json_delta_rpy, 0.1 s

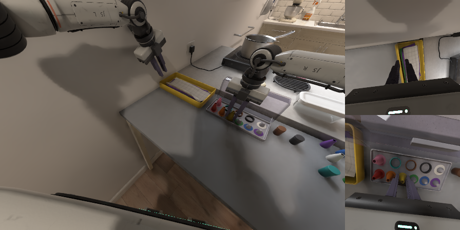R 548 -194 26, 0 1 -100, -50 -87 -1, 25. L 678 159 141, 39 -19 -90, 77 -46 44, 20. Base. Head 10 48. Camera 147 14 424, 66 12 -74, 17 -98 0

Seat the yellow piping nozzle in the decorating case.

{"right": {"grip": 0.17}}
